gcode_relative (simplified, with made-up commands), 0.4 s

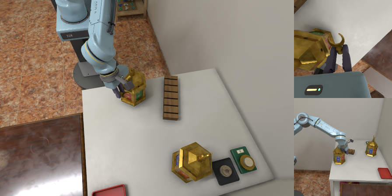R 707 173 156, 31 17 -94, 75 -65 13, 16. Camera 1030 180 707, -45 15 -88, 24 97 5

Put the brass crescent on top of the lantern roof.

G91 G1 X-17.6 Y14.6 Z21.7 A11.1 B-12.1 C-5.3 S0.0
